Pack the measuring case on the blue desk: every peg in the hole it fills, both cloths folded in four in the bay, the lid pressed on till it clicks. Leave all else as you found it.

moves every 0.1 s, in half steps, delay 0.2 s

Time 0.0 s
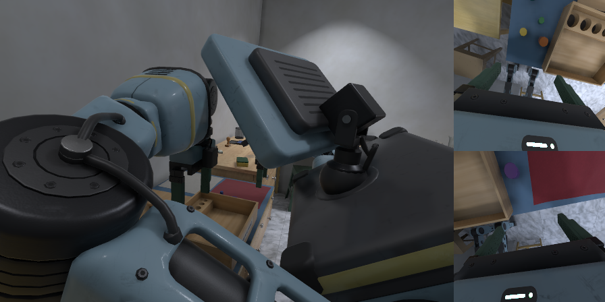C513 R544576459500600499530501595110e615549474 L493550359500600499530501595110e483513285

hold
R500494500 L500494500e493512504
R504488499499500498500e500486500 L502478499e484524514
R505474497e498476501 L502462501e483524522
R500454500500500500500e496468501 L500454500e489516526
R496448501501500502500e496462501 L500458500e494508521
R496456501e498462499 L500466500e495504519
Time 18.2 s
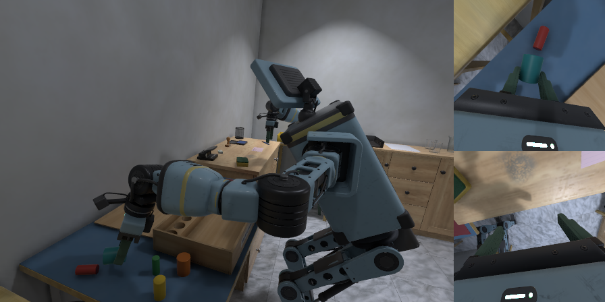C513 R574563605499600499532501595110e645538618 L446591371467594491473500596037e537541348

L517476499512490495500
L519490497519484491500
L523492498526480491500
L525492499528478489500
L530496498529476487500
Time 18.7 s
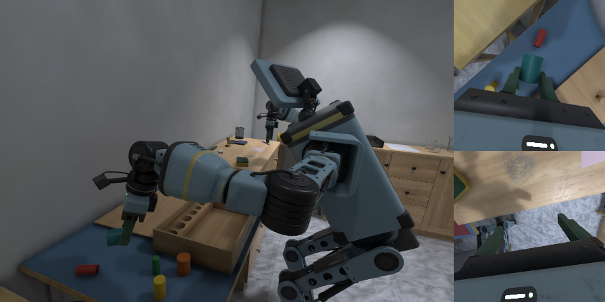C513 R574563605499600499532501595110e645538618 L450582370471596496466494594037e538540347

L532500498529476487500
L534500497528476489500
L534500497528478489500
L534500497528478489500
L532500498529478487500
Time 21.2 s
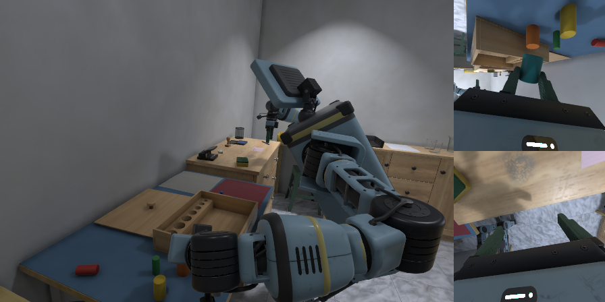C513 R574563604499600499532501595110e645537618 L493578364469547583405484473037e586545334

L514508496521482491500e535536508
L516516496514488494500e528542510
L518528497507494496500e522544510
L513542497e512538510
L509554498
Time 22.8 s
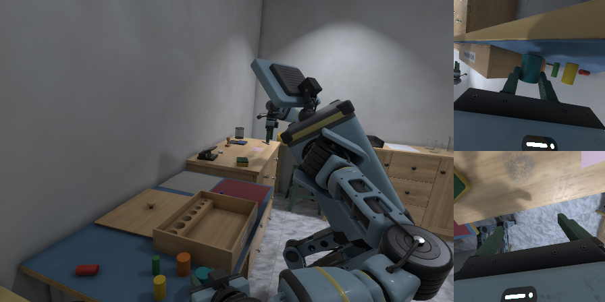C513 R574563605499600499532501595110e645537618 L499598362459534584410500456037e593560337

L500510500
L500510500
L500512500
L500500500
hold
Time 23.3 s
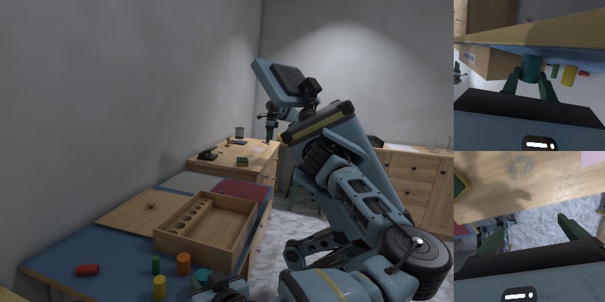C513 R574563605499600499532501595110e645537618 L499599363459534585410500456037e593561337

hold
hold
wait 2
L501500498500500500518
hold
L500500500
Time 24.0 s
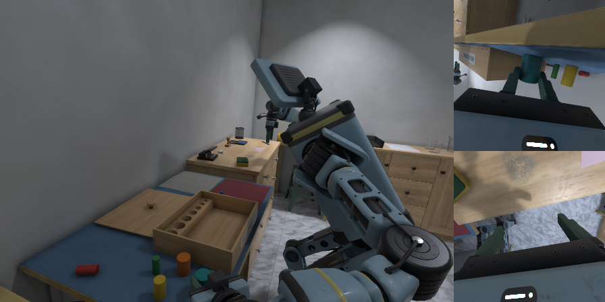C513 R574563605499600499532501595110e645537618 L499599362459534585410500456043e593561337

hold
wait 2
L500492500
L500480500
L500462500
L499442502
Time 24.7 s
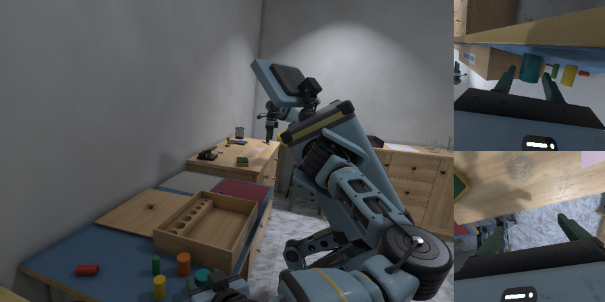C513 R574563604499600499532501595110e645537618 L499599362459534585410500456055e593560337

L499442502498502499500
L499460504494504500500
L498482506487508501500
L501494504480514498500
L503500503473518499500
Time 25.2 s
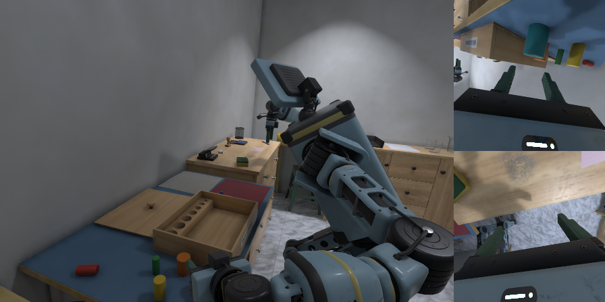C513 R574563605499600499532501595110e645537618 L499586363461537584409498458055e594555336

L504502501469518500500e481484495
L502502501467518499500
L502502501467520499500
L502504501468520497500
L502502499468520497500
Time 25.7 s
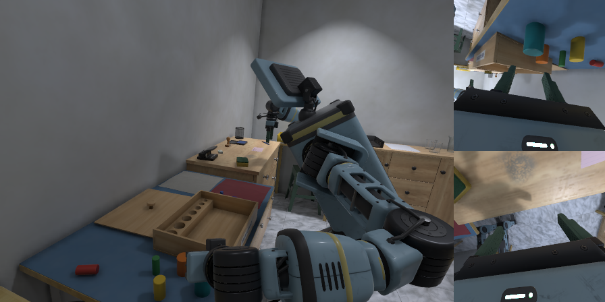C513 R574563604499600499532501595110e645537618 L499586363472557578404490473055e590551335

L502502501467520499500
L502502501467520499500
L502502501467520499500
L502502499468520497500
L501500498468520497500e482492499
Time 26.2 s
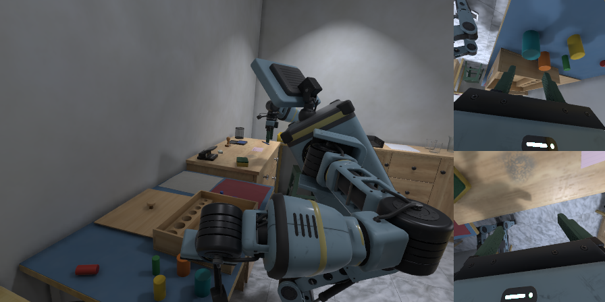C513 R574563605499600499532501595110e645537618 L500587363487580558401486497055e584544334

L501500498469518498500
L501500498469520500500
L501500498467520499500
L501500498467520499500
L501498498468520497500
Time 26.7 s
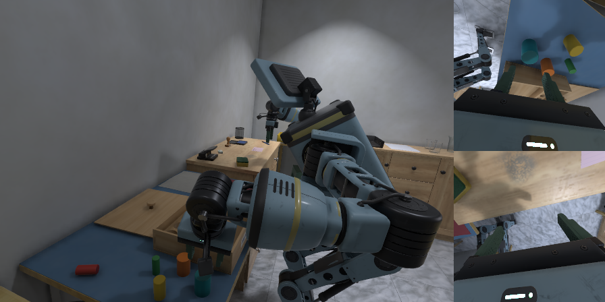C513 R574563605499600499532501595110e645537618 L500587363496594534403489519055e578541334

L499498498469518498500
L499498498471516498500
L501498498477514500500
L500498500484510500500
L500500500490506499500
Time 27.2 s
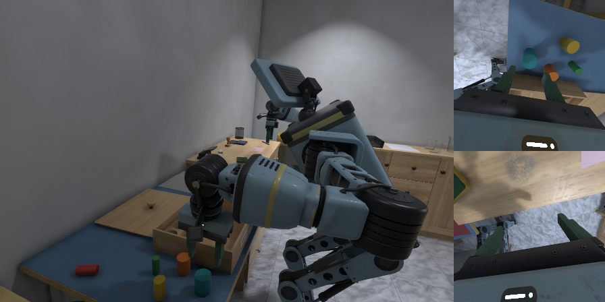C513 R574563605499600499532501595110e645537618 L500587362500600508407497536055e574539335

hold
hold
hold
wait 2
L501510498e500506500
L501520496e504506499
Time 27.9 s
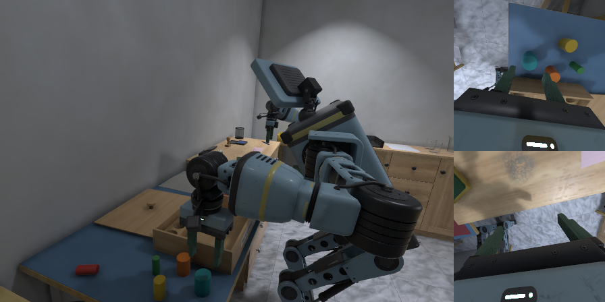C513 R574563605499600499532501595110e645537618 L500587362500600500409500541055e572539335

L501528496e504506499
L501534498
L501536498
L500536500
L500530500
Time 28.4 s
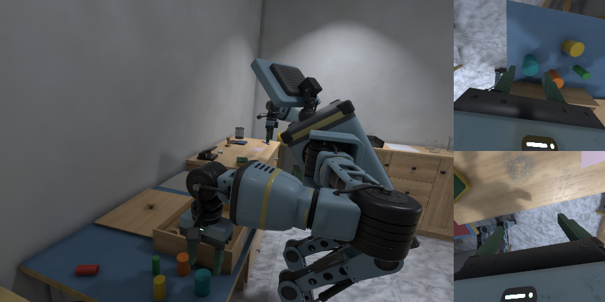C513 R574563605499600499532501595110e645537618 L500594361500600500409500541055e573540335

L500522500
L500512500
L500504500
hold
L500500500500500500476
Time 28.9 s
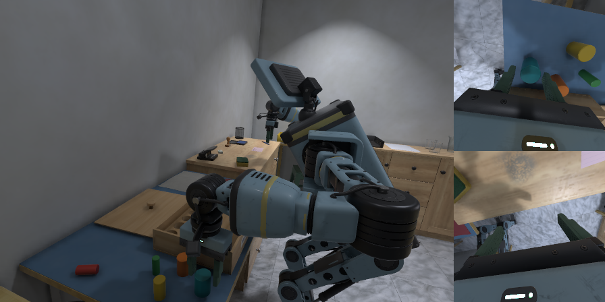C513 R574563605499600499532501595110e645537618 L500599361500600500409500541055e573539335

hold
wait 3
L500500500500500500492
L500498500
L500486500
L500470500
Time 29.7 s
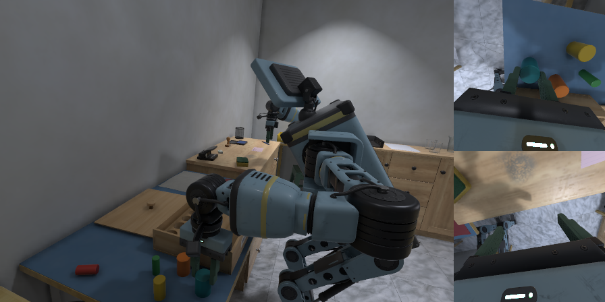C513 R574563605499600499532501595110e645537618 L500599361500600500409500541038e573539335

L500444500
L499424502
L496418505e487506501
L493428510
L485450517500508500500
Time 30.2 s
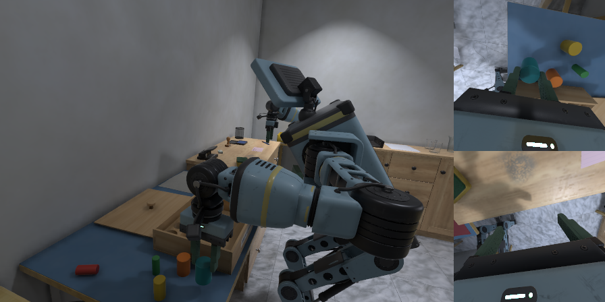C513 R574563605499600499532501595110e645537618 L500586361500600500409500541038e572539335

L478472525501516498500
L465488542500526500500
L453496557500532500500
L444500565500536500500
L441500569500538500500
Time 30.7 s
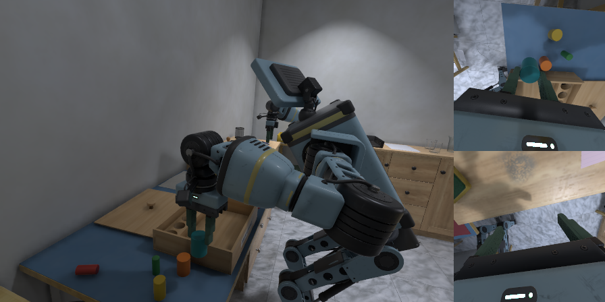C513 R574563604499600499532501595110e645537618 L496576367500600500414500551038e564539336

L441500569499538502500
L443500569499536502500
L444500567500536500500
L447502564500536500500
L457506550500530500500
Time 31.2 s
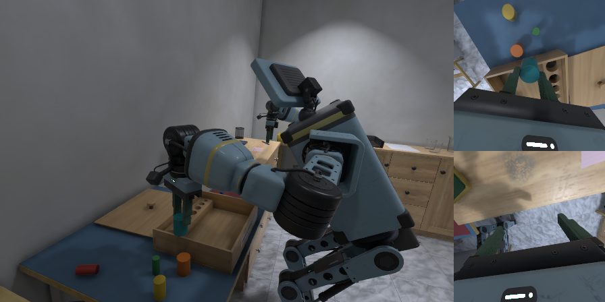C513 R574563604499600499532501595110e645537618 L479576388500600500439500579038e539538346

L470514533499522502500
L482530520499512502500
L490542512
L496540505
L499532502
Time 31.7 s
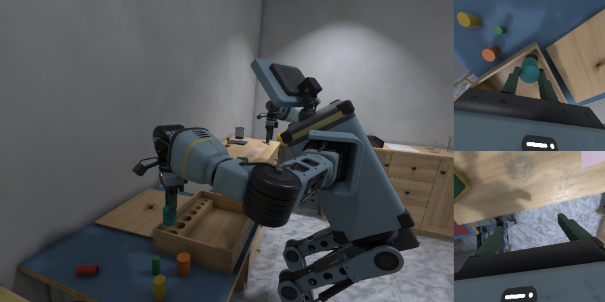C513 R574563605499600499532501595110e645537618 L471580398500600500456500590038e531539352

L500518500
hold
hold
hold
hold
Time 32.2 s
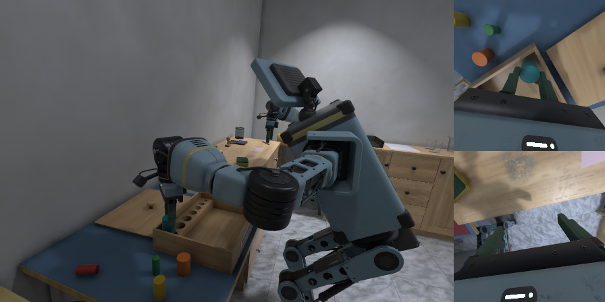C513 R574563605499600499532501595110e645537618 L470587399500600500456500590038e531541352

L502500501
L503504503e503492497
L505508505
L503510505
L501512502
L500512500
L500512500
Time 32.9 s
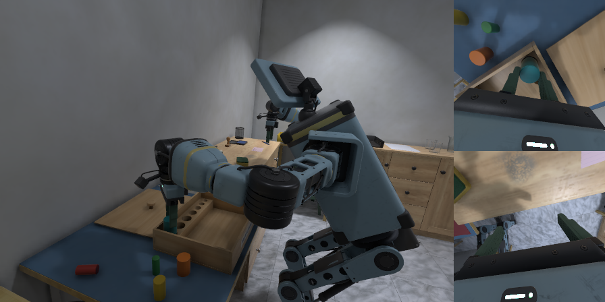C513 R574563605499600499532501595110e645537618 L471589400500600500456500590038e531540352

L500512500
L500510500
L500510500
L500512500
L500512500
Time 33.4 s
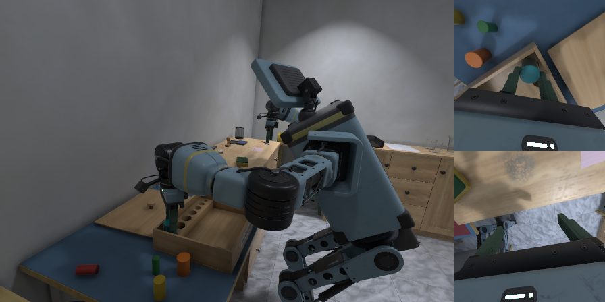C513 R574563605499600499532501595110e645537618 L471592400500600500456500590038e531541352

L500512500
L500510500
L501510498
L501512498
L500512500
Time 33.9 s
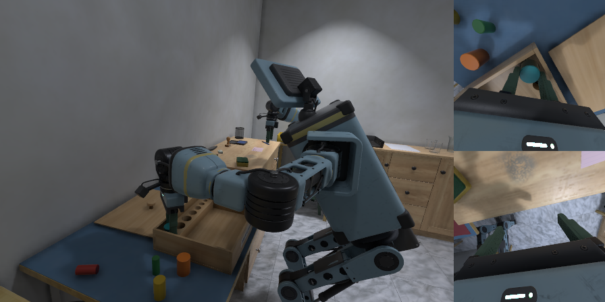C513 R574563605499600499532501595110e645537618 L471595400500600500456500590038e532542352

L500508500
L500504500
hold
hold
L500500500
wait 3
L500500500500500500510
L500500500500500500505
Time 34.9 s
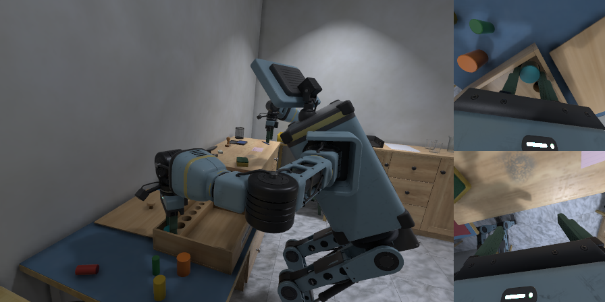C513 R574563605499600499532501595110e645537618 L471596399500600500456500590038e532542352

hold
hold
hold
L500492500
L500482500
L500464500
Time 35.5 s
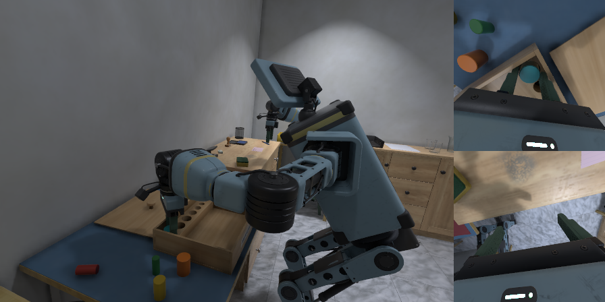C513 R574563605499600499532501595110e645537618 L471596399500600500456500590043e532542352

L502450499500500500508
L503450497
L505458489
L516478473501494498500
L526496453501490498500
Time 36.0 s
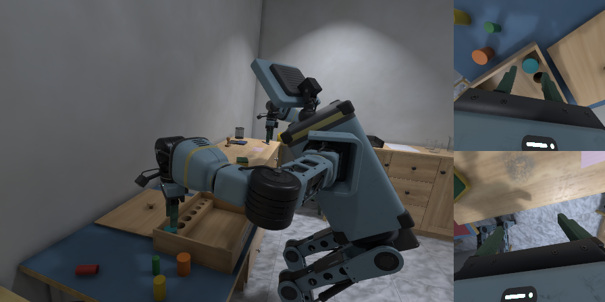C513 R574563605499600499532501595110e645537618 L472585398500600500456500590051e532540351

L537508434500486500500
L543512421500484500500
L544512423500486500500
L540512432500488500500
L529508450500490500500
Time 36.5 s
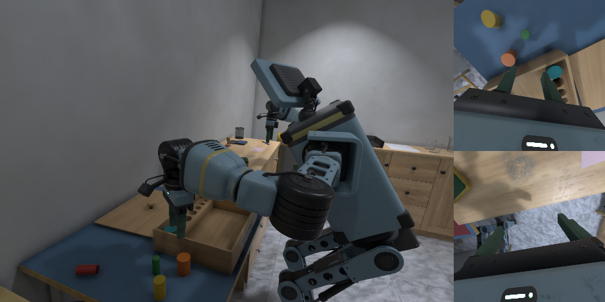C513 R574563604499600499532501595110e645537618 L480586383500600500446500584051e543540344

L517506467
L508504486500498500500
hold
L500500500
hold
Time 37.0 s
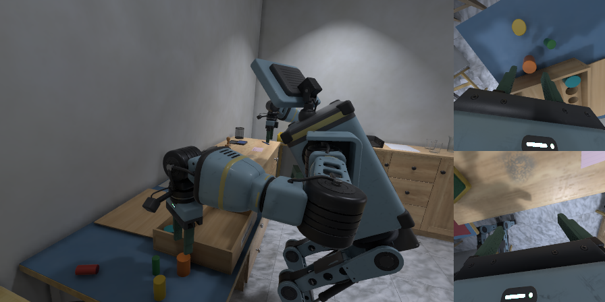C513 R574563605499600499532501595110e645537618 L485587373500600500442500581051e554539339

hold
L501508502
L503520503
L504530501
L504534501
L502536501
L502534501
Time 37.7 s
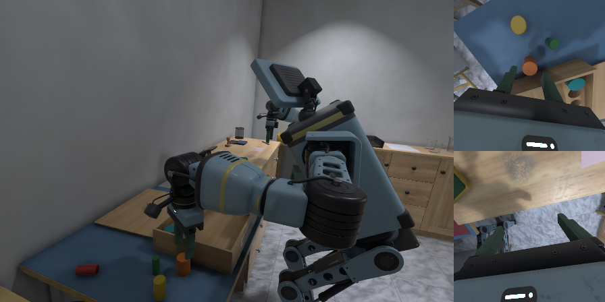C513 R574563605499600499532501595110e645537618 L486592374500600500442500581051e555539339

L500530500
L500522500
L500512500
hold
hold
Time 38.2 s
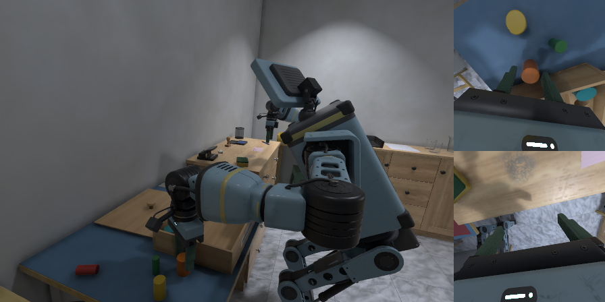C513 R574563604499600499532501595110e645537618 L486600374500600500442500581051e555539339

L500500500500500500477
hold
hold
hold
hold
L500500500500500500493
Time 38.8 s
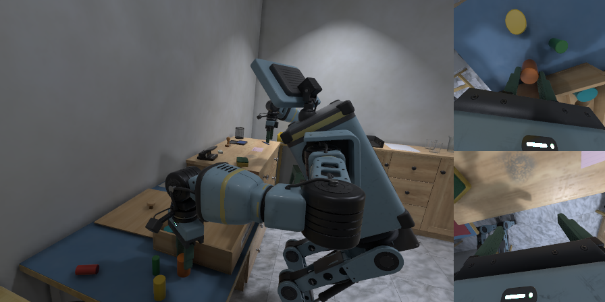C513 R574563605499600499532501595110e645537618 L486600374500600500442500581034e555539339

L500498500
L500488500
L500472500
L500448500
L499428502
L498418506
L496422515
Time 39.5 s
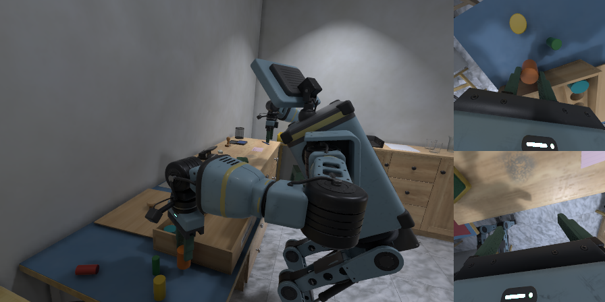C513 R574563604499600499532501595110e645537618 L486590374500600500442500581034e555539339

L488444534501508498500
L480470555500518500500
L474488578500522500500
Re500500500 L470496593500526500500e431498532
L468500599500528500500
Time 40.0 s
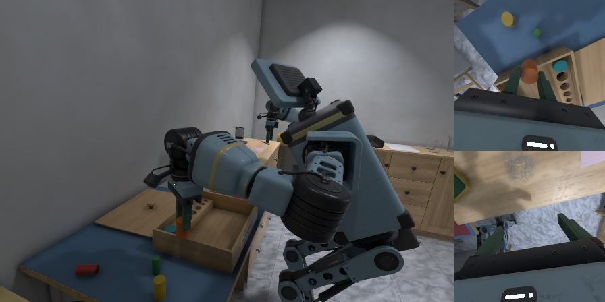C513 R574563604499600499532501595110e645537618 L483577383500600500449500586034e549539342

L469500597500526500500
L475510582500522500500
L480518563500520500500
L487532538
L493542519
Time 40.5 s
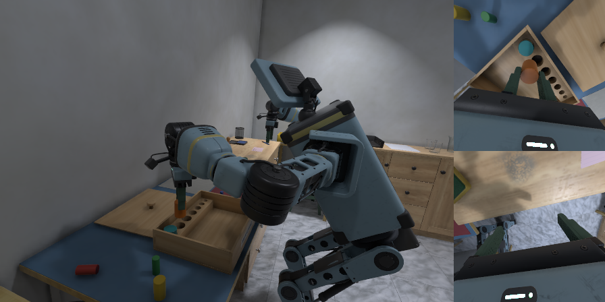C513 R574563605500600499532501595110e645537618 L476579408500600500471500596034e528539354

L498540506
L499530502
L500516500
hold
hold
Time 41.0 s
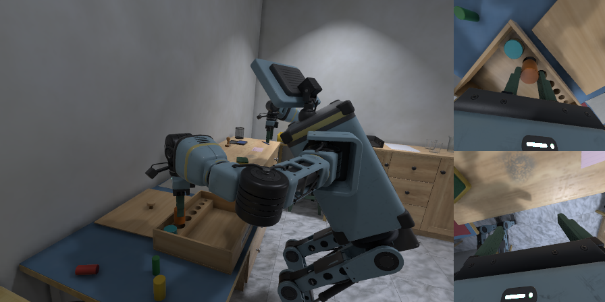C513 R574563604499600499532501595110e645537618 L475587411500600500472500596034e527541355

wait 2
L500502500
L500508500
L500512500
L500512500
L500510500
L500510500
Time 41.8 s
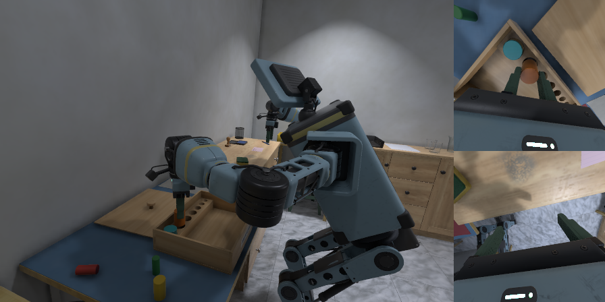C513 R574563605499600499532501595110e645537618 L475589411500600500472500596034e527542355

L498512499
L498512499
L500512500
L500510500
L500512500
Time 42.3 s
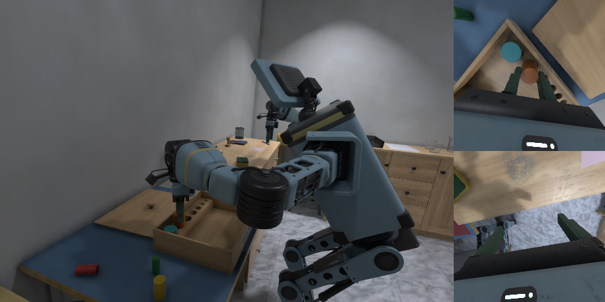C513 R574563605499600499532501595110e645537618 L475592411500600500472500596034e528543355

L500512500
L500512500
L500510500
L500510500
L500512500
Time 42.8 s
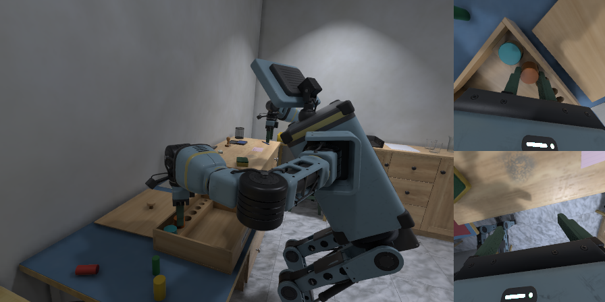C513 R574563605499600499532501595110e645537618 L475595411500600500472500596034e528543355

L500510500
L500506500
hold
L500504500
hold
hold
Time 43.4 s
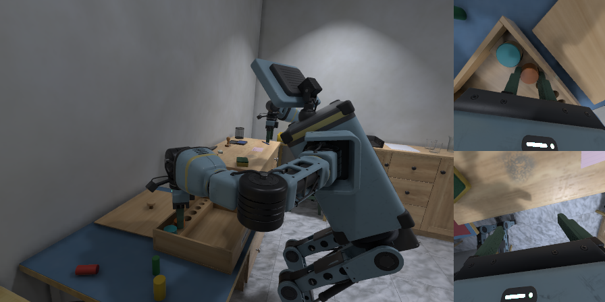C513 R574563605499600499532501595110e645537618 L475597411500600500472500596034e528544355

L500500500
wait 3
L500500500500500500510
L500500500500500500505
hold
hold
L500496500
L500488500
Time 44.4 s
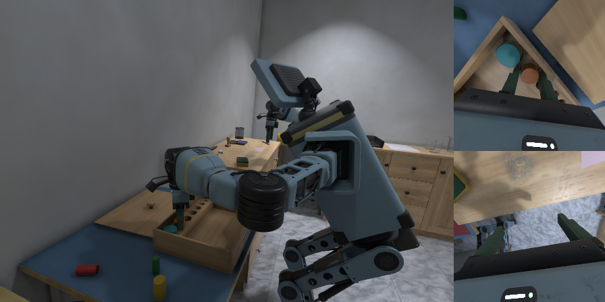C513 R574563605499600499532501595110e645537618 L475597411500600500472500596039e528544355

L500472500
L500454500
L503444503500500500508
L508450508
L517464521500496500500
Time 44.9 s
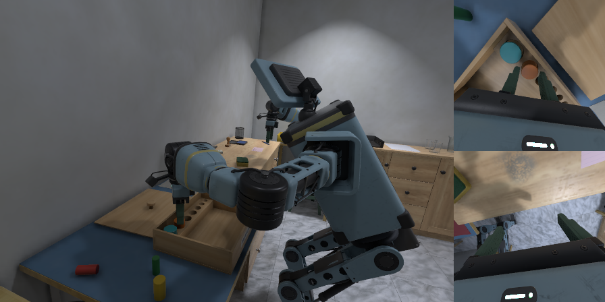C513 R574563604499600499532501595110e645537618 L475591411500600500472500596039e528543355

L532484540500488500500
L548498559500482500500
L559506573501480498500
L563508580501478498500e475500522
L566508583500476500500e469498531
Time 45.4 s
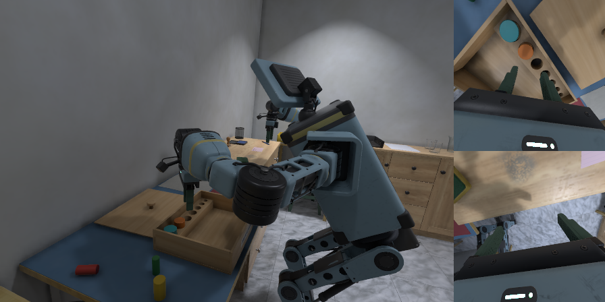C513 R574563604499600499532501595110e645537618 L483584421500600500463500593047e525542358

L567506581500476500500e464500538
L567506581501476498500e461502543
L565508580501476498500e456502552
L565508580502476499500e457504558
L565506579502478499500e457504563
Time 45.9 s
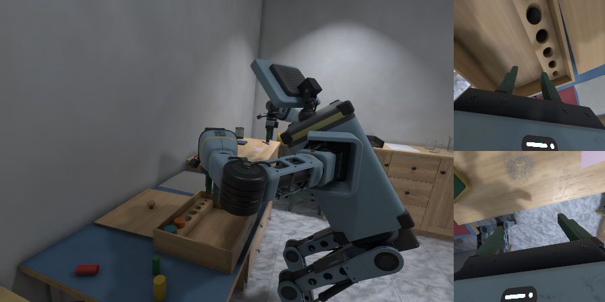C513 R574563605499600499532501595110e645537618 L500585440500600499446500584047e517542366

L561504573501480498500e459502572
L549506562500482500500e465502565
L534504543500486500500
L518502524
L508500508
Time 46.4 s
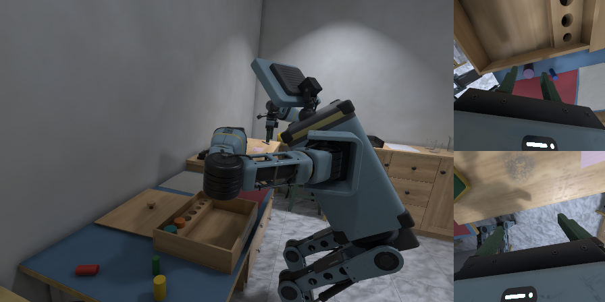C513 R574564605500600499532501595110e645537618 L517587460500600500430500571047e506542386

hold
L500500500
hold
hold
L500510500
L500520500
